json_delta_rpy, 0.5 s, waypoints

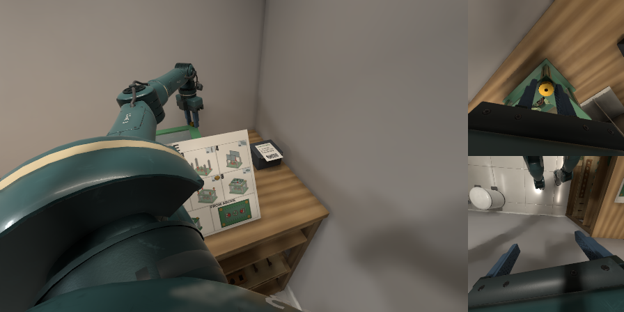R 329 -126 383, 0 0 -100, 0 100 0, 110. L 363 738 168, 0 0 -100, 28 -96 0, 36. Base. Head 53 38. Camera 81 68 541, 47 62 -62, 80 -61 0

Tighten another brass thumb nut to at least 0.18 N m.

{"right": {"position": {"x": 0.0, "y": 0.0, "z": -0.1}}, "left": {"position": {"x": -0.5, "y": 0.5, "z": 0.2}, "rotation": {"roll": 0.0, "pitch": -0.5, "yaw": 63.4}}, "base": {"forward": -0.1, "left": 0.0, "turn_left": 0.0}}
